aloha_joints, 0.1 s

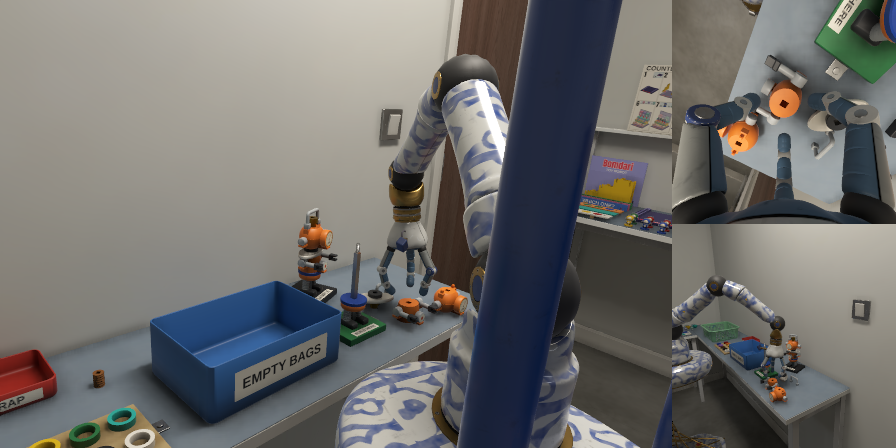R joints 22 46 1 84 -8 57 -34, 528 -204 876, -14 -5 -99, 94 30 -15, 61, tips 0 -39 147, 34 19 146, -33 20 147. Torso joints 538. Base. Camera -282 422 1305, 85 -45 -28, -46 -89 6
[0.377, 0.804, 0.020, 1.466, -0.134, 0.990, -0.594, 0.43, 0.000, -0.039, 0.147, 0.034, 0.019, 0.146, -0.033, 0.020, 0.147, 0.538, 0.000, 0.000, 0.000]

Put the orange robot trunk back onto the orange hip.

[0.378, 0.815, 0.020, 1.464, -0.134, 0.980, -0.595, 0.43, 0.000, -0.039, 0.147, 0.034, 0.020, 0.146, -0.033, 0.020, 0.147, 0.538, 0.000, 0.000, 0.000]
